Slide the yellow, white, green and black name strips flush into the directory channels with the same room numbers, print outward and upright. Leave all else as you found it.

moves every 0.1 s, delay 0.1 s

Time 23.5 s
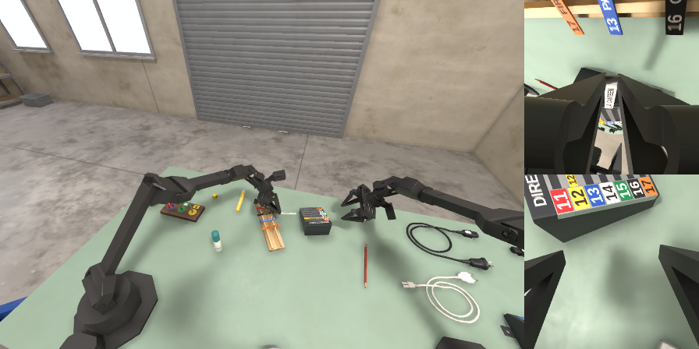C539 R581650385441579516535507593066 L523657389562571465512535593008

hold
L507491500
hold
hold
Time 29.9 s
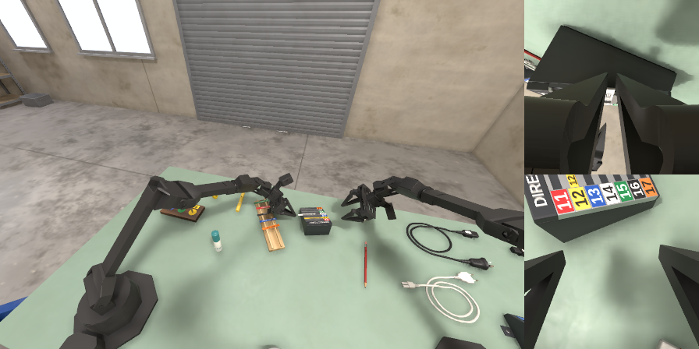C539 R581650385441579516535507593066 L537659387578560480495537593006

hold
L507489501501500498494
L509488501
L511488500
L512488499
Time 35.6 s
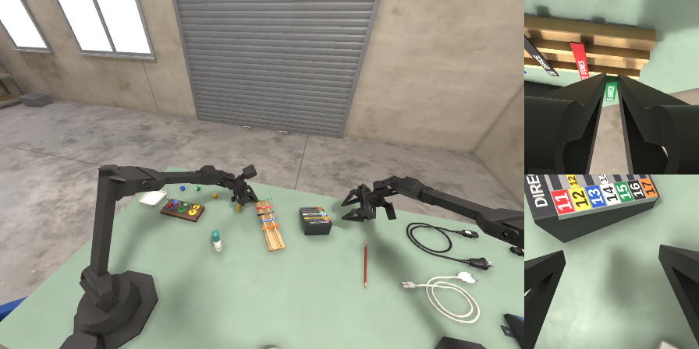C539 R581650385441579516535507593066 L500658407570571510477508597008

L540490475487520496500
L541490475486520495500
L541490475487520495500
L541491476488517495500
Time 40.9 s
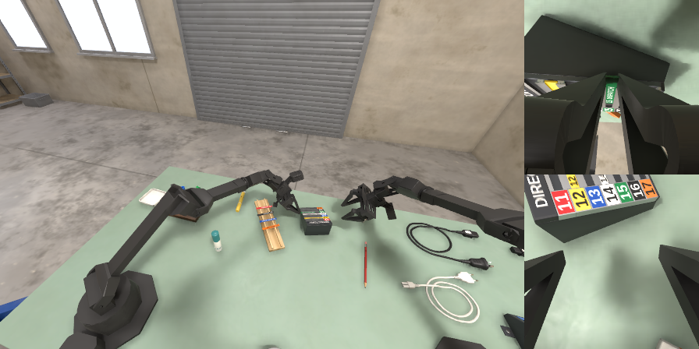C539 R581650385441579517535507593066 L542660391568569475497536593008

L498476501502500494500
L491476503503498491500
L488473505503497488500
L488470508503495487500
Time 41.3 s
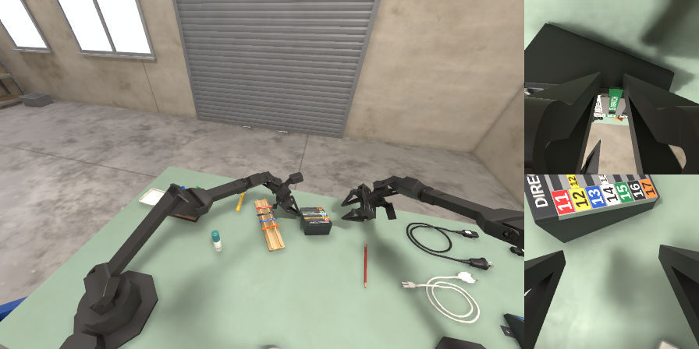C539 R581650385441579517535507593066 L541661390568568474498537593016

L491472507503495488500
L495475505503495489500
L499480503502497492500
L503484503501498495492
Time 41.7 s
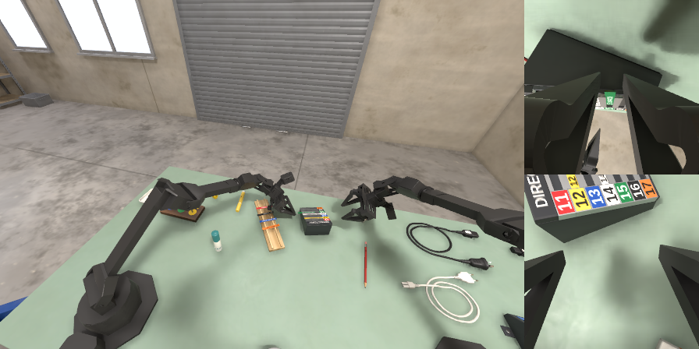C539 R581650385441579517535507593066 L537661391575562478498536593016

L506485503
L508485504
L509485504
hold
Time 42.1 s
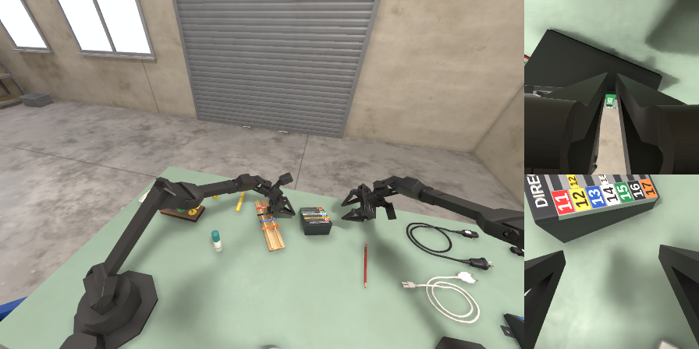C539 R581650385441579517535507593066 L537661391577560478497537593006

hold
hold
hold
L506489501502500498494
L508488500502499497500
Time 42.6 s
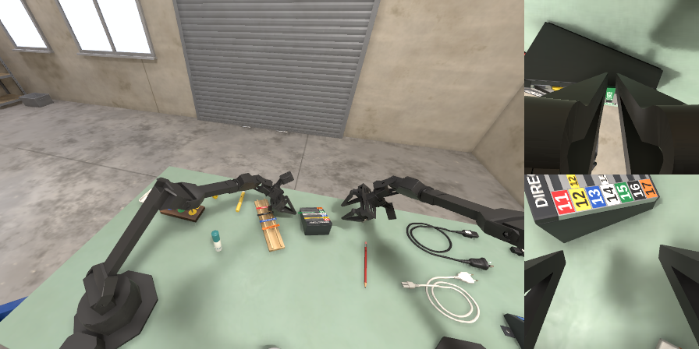C539 R581649385441579517535507593066 L538660391577560479497537593006

L511488499
L513488499
L516488497501500498500
L519488497
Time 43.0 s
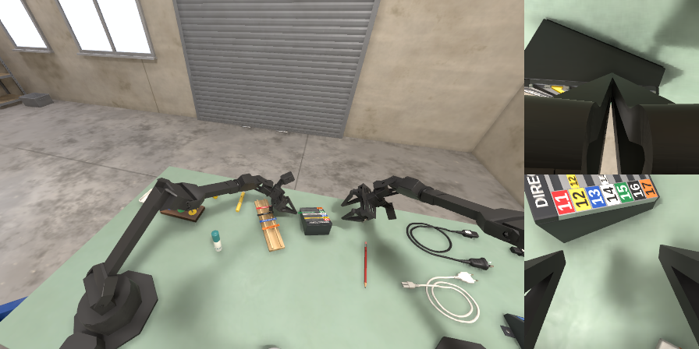C539 R581649385441579517535507593066 L539660391578559480497536593000

L519488497
L518488496502502498500
hold
hold
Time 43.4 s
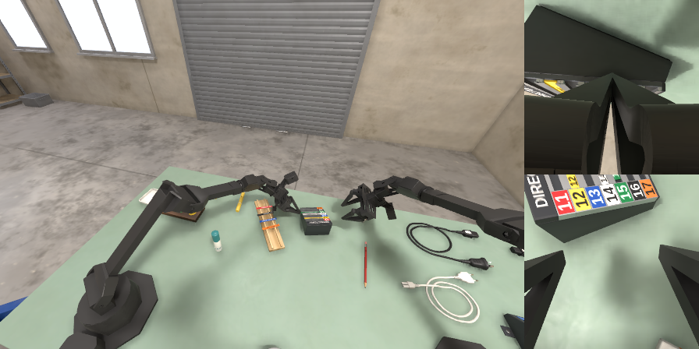C539 R581649385441579517535507593066 L543660391578560480496537593000

hold
hold
L499481498502501497500
L488473501502500496510
L473466504504499497506
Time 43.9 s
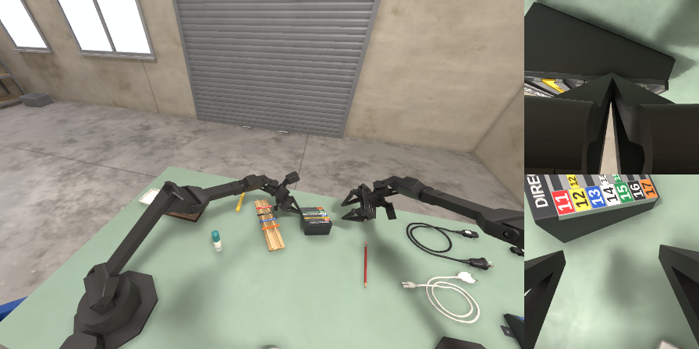C539 R581649385441579517535507593066 L543660391577560480496536593000

L461455510507497497509
L448456513512493499500
L437467510516489501510
L431478504519487504500
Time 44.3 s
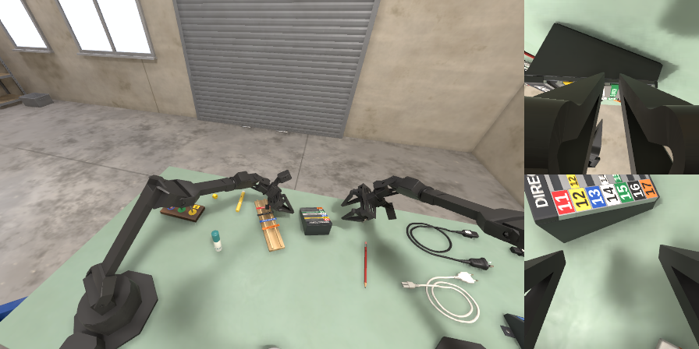C539 R581649385441579517535507593066 L533656391577562482495533594010

L431484499520487505506
L434486498519488505500
L439487499517489504500
L452488501513491502500
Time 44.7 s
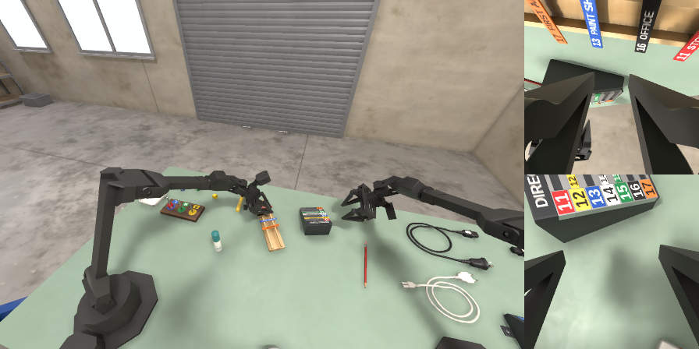C539 R581649385441579517535507593066 L511656391573569504482513597024

L466488501510493501500
L482487501
L492486501505497499503
L498485502
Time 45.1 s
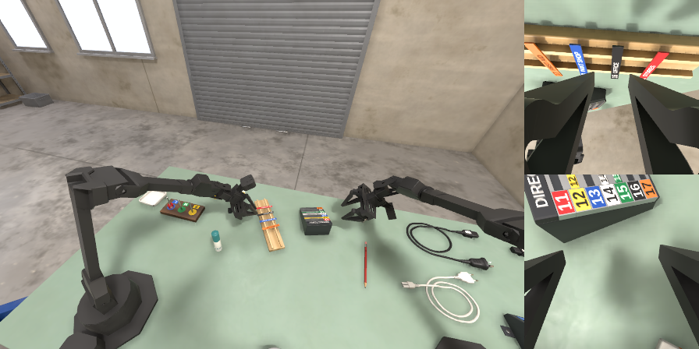C539 R581649385441579517535507593066 L498656390569571517474502597024

hold
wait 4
L506492504502500498500
L509500505
L513508507501500498500
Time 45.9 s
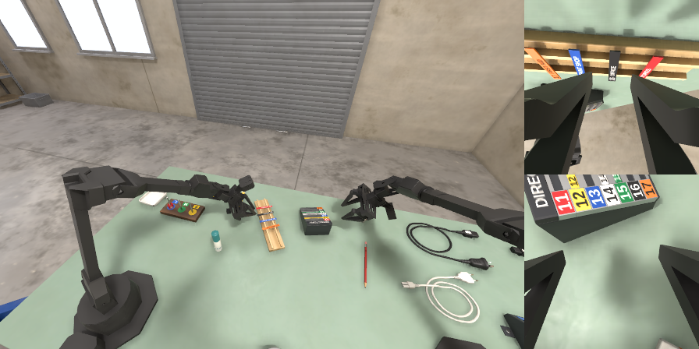C539 R581649385441579517535507593066 L497657390568571518473501596027

L516514508
L515512508
L513507508
hold
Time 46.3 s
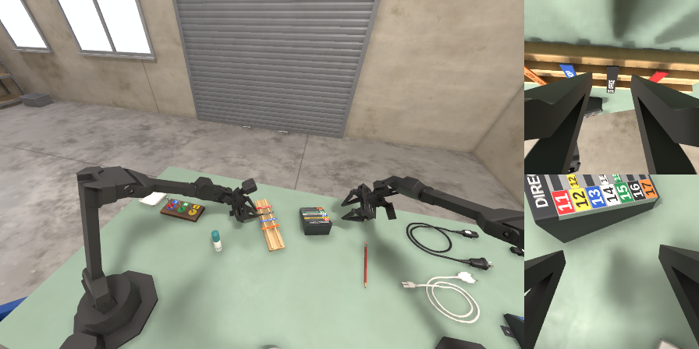C539 R581649385441579517535507593066 L499662392568571517474502596027

hold
hold
L505493504
hold
hold
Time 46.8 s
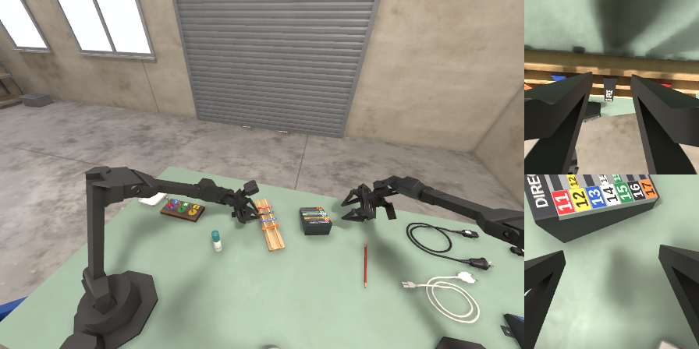C539 R581649385441579517535507593066 L501664392568571517473502596027

L505492503502500499481
hold
hold
hold
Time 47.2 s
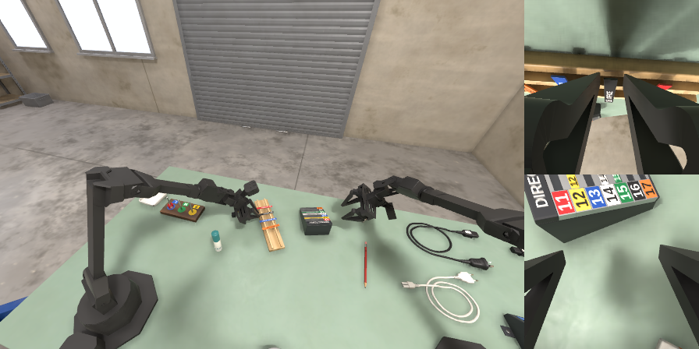C539 R581649385441579517535507593066 L501664392568571517473502596012

hold
L504492504502500498497
hold
hold
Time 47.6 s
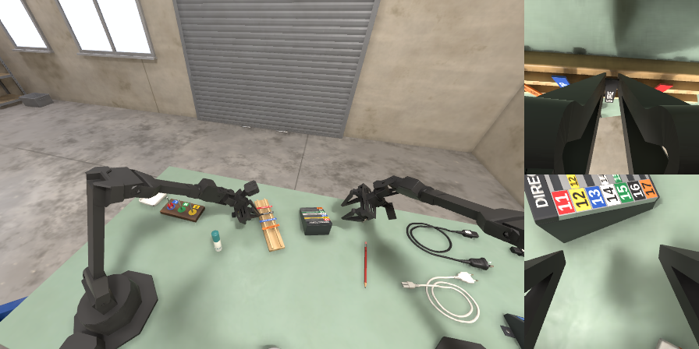C539 R581649385441579517535507593066 L501664392568571517474502596008

L504485504
L505473504502500497500
L509467505500502496500
L515466507497507496500
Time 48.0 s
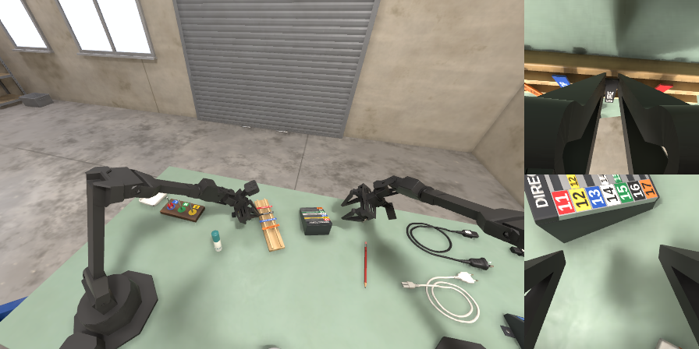C539 R581649385441579517535507593066 L501664392568572517473503596008

L521470510494511496500
L525479512491515496500
L526491512488517496500
L529494512487518496500
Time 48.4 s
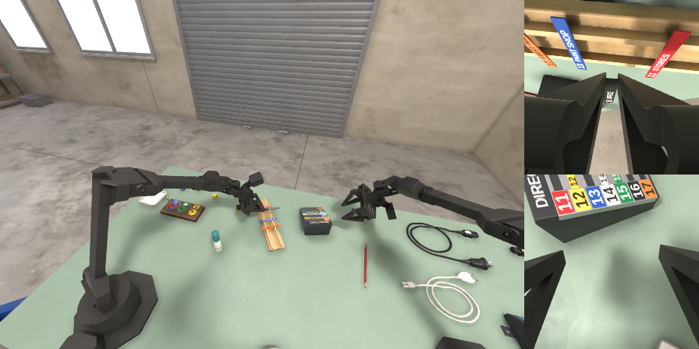C539 R581649385441579517535507593066 L507658394571570502485513598008

L530493512487519495500
L531493512487519495500
L531493508489517495500
L532495504492513496500
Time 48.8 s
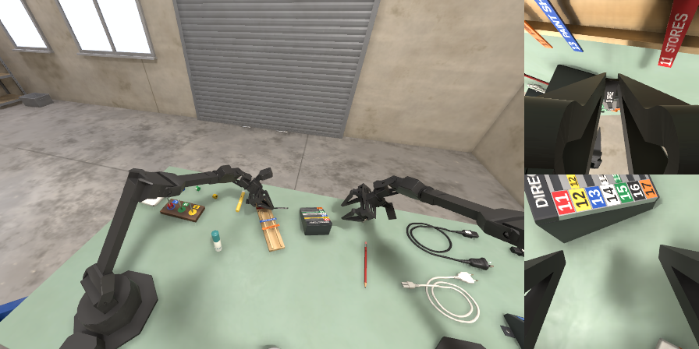C539 R581649385441579517535507593066 L516659396572565476505529596008

L531495500496509497500
L528496498
L523494497501502498500
hold
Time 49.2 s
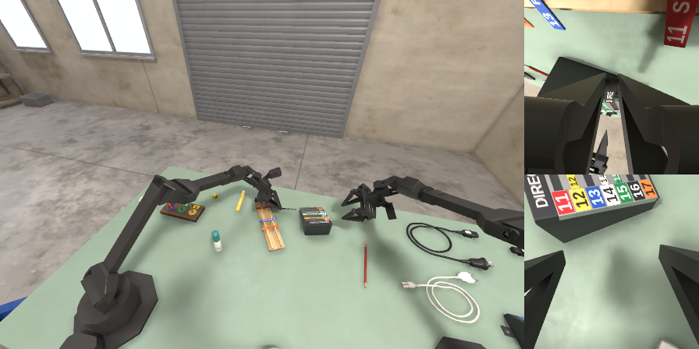C539 R581649385441579517535507593066 L524660397570562466514535593008

hold
hold
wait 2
L506492503502500498500
L509493502
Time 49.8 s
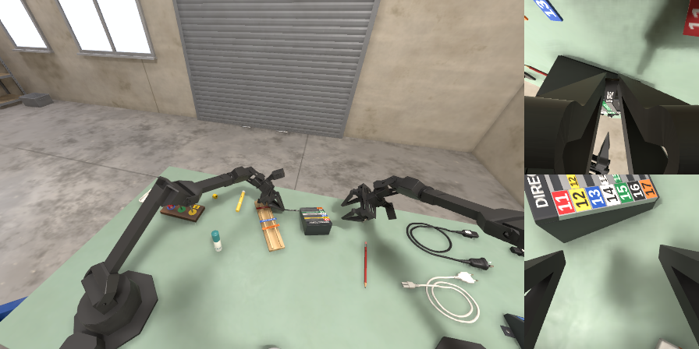C539 R581649385441579517535507593066 L526661396570562465514535592008

L510493501
L511492500
L511492500
L510492501
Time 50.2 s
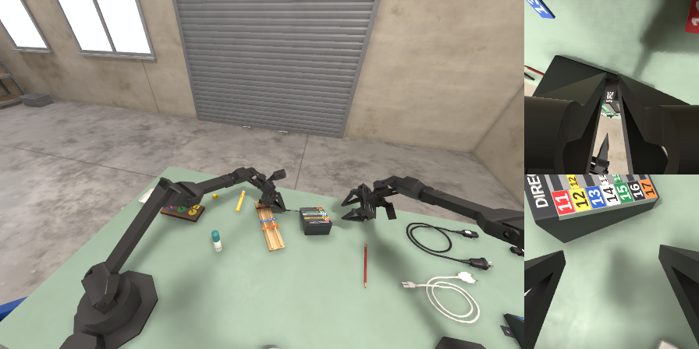C539 R581649385441579517535507593066 L528661396570562465514535592008

L508492503
L506492504
L506492505502499498500
L506490504501498499500
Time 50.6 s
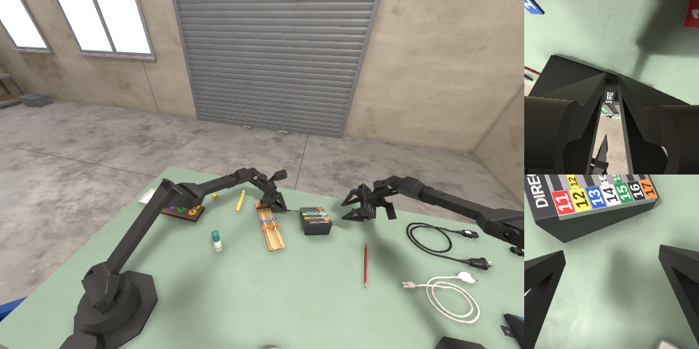C539 R581649385441579517535507593066 L529662396570562466514535593008

L505485503502498498500
L505480502
L504478501503497498500
L504477500502494499500
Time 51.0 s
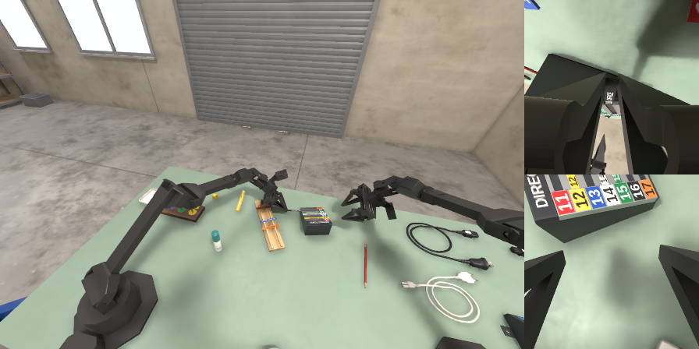C539 R581649385441579517535507593066 L530662396570563466513535593008

L505474498502491500500
L506473498503490501500
L506473499503492500500
hold
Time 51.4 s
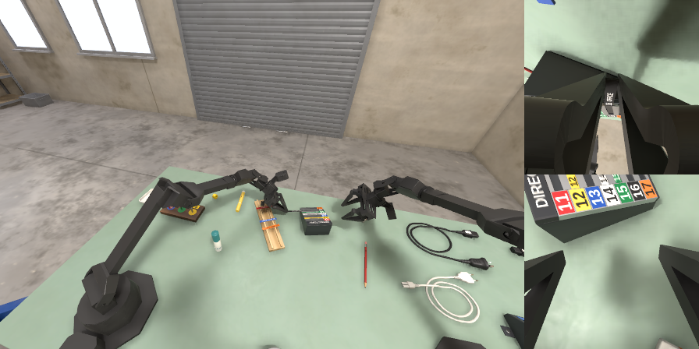C539 R581649385441579517535507593066 L530662395571565472504537593008

hold
L503474503
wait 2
L505471504504500496500
L506469504505500495500
L508468503505499497500
L510469502504498499500
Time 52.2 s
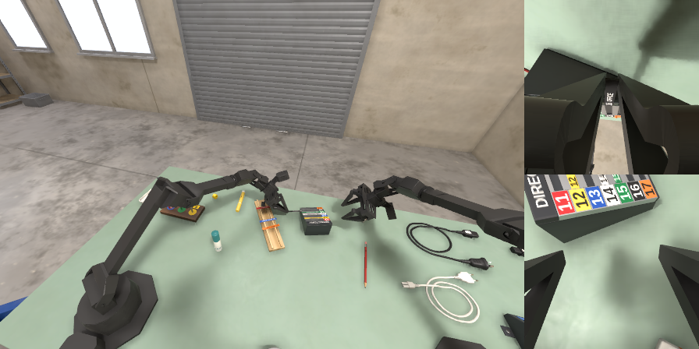C539 R581649385441579517535507593066 L530662395570566473501536593008

L509477500503498500500
L507485499502499500500
L508487499502499500500
L513487499502499500500
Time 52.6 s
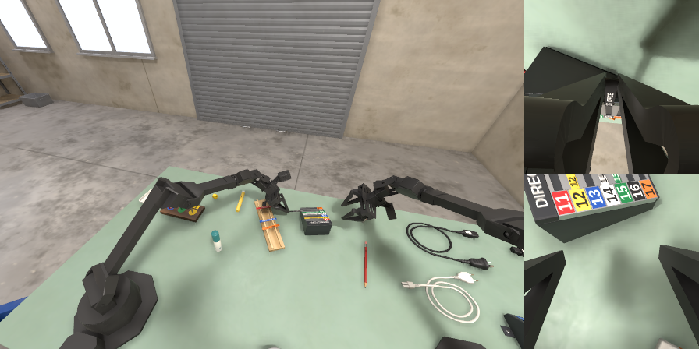C539 R581649385441579517535507593066 L531662394569568474498537593008

L518486498502499500500
L523487499
L526488499
L527488499
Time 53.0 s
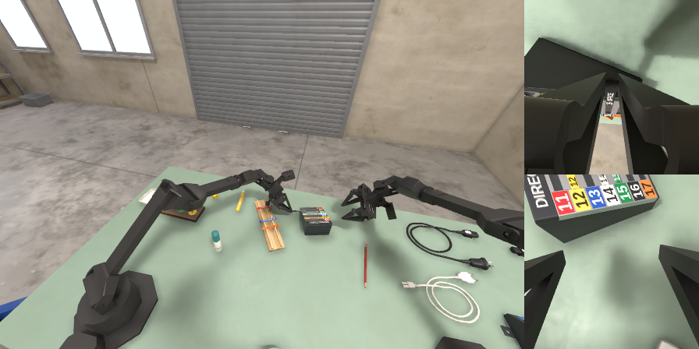C539 R581649385441579517535507593066 L535661394568569476496537593008

L526488499
L523487499
L518487498
hold
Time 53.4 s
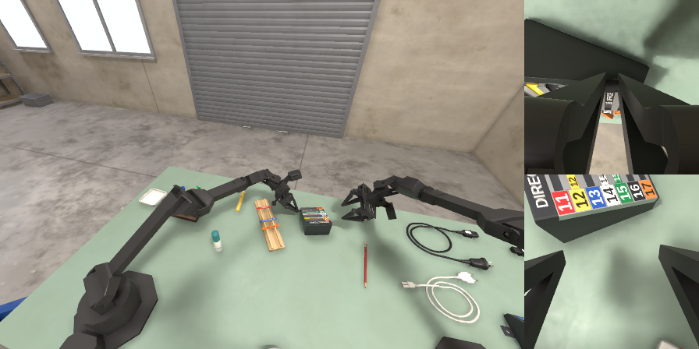C539 R581649385441579517535507593066 L541661395568570476496537593008

hold
hold
hold
L505481499502501496508
L503476500502500495500
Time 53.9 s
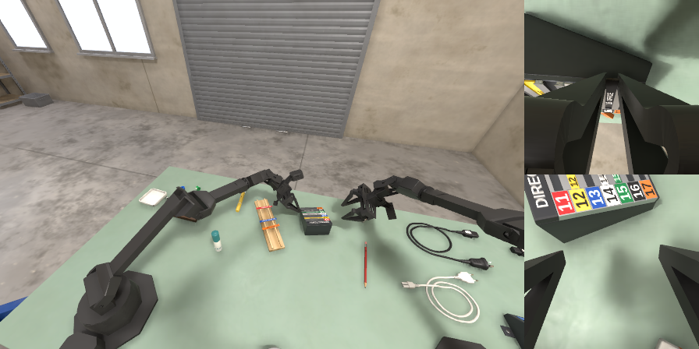C539 R581649385441579517535507593066 L542661395568570476496536593008

L498475501503499493500
L492474503503498491500
L490468506504496488500
L490468508503495487500
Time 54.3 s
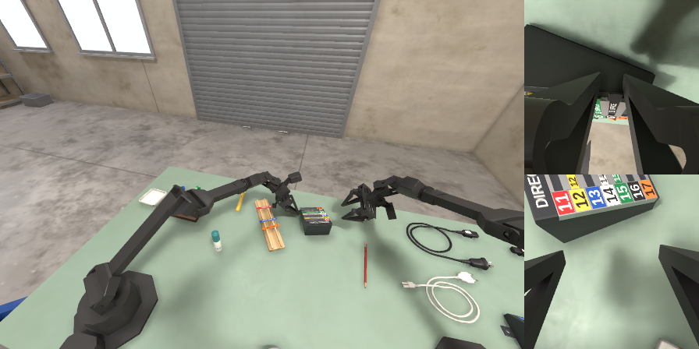C539 R581649385441579517535507593066 L541662393570567475498536593016

L492471508503495488500
L495474506503495489500
L499479504502497492500
L503483503501498495492
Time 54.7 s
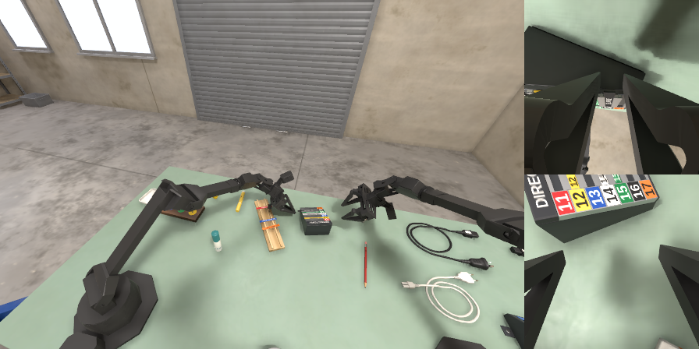C539 R581649385441579517535507593066 L537662394576561479497536593016

L506484503
L508484503
hold
hold
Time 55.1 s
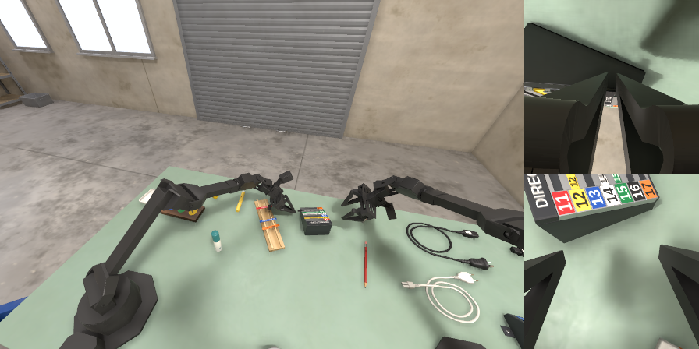C539 R581649385441579517535507593066 L538661395577560480496537593006

hold
L505489502
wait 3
L506489501502500498494
L509489501
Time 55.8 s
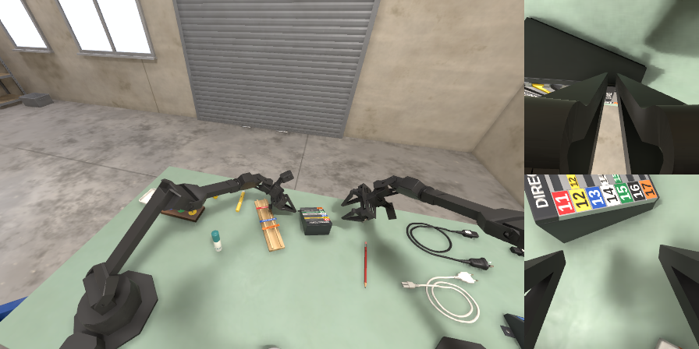C539 R581649385441579517535507593066 L538661395578560480496537593006

L511489500
L513489499
L515488499502500497500
L517488499
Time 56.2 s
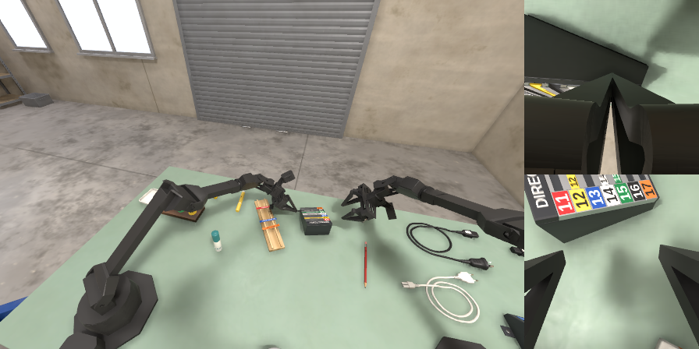C539 R581649385441579517535507593066 L540661395577560480496536593000

L518488497
L517488497
hold
L511488497
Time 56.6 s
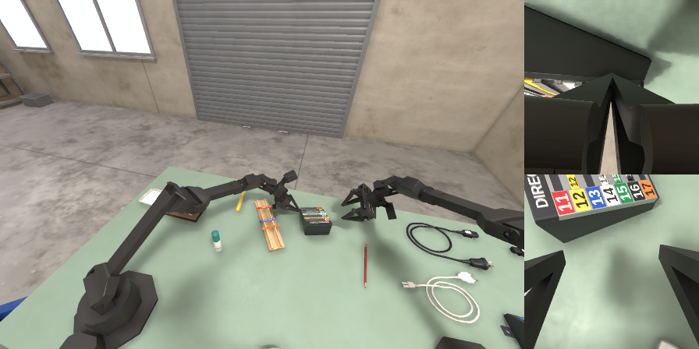C539 R581649385441579517535507593066 L543661395578560481495536593000

hold
hold
hold
hold
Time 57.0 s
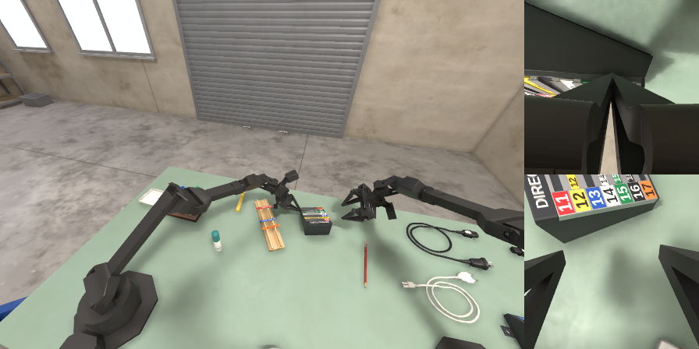C539 R581649385441579517535507593066 L544661395578560481495536593000

L499481498
L490472500502502497511
L478461502501503498500
L470444505502503500540
L469428507503502502539
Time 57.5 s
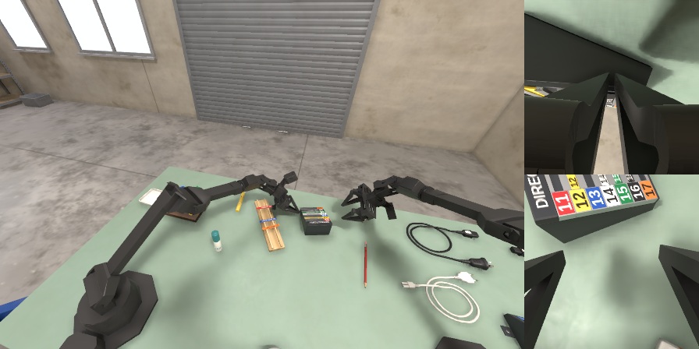C539 R581649385441579517535507593066 L541662394577561479497537593009

L472423505504503505540
L481432498505503505534
L489443494505504504500
L496455496
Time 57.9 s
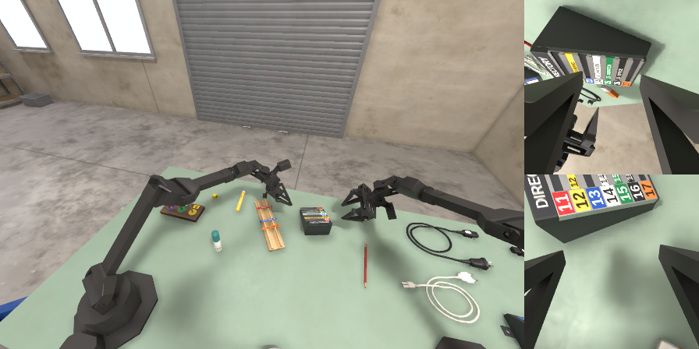C539 R581649385441579517535507593066 L531648395571566476496538593045

hold
L502468499
hold
hold
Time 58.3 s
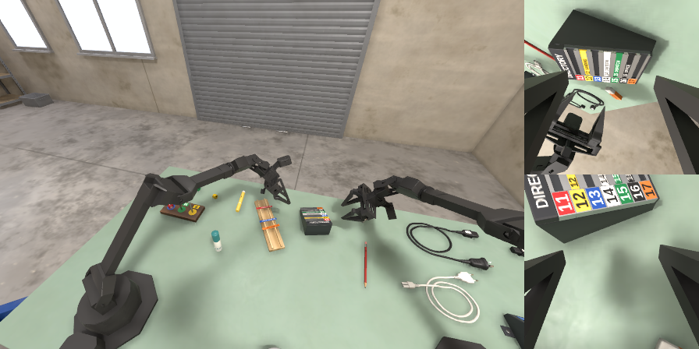C539 R581649385441579517535507593066 L530644394568569475497537593061

hold
hold
hold
hold
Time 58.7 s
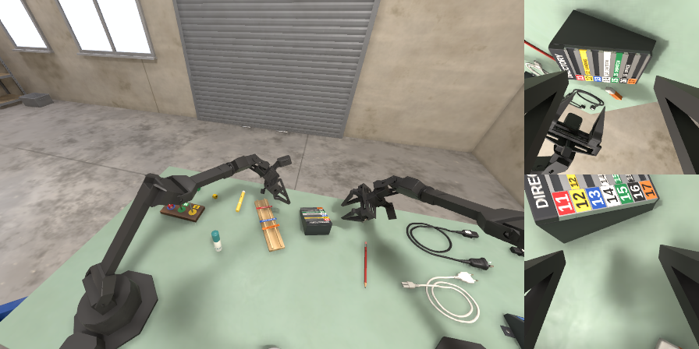C539 R581649385441579517535507593066 L530644394568569475497537593061

hold
hold
hold
hold
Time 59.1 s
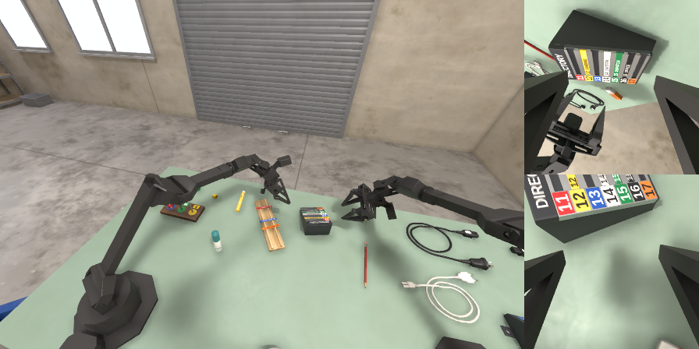C539 R581649385441579517535507593066 L530644394568569475497537593061

done
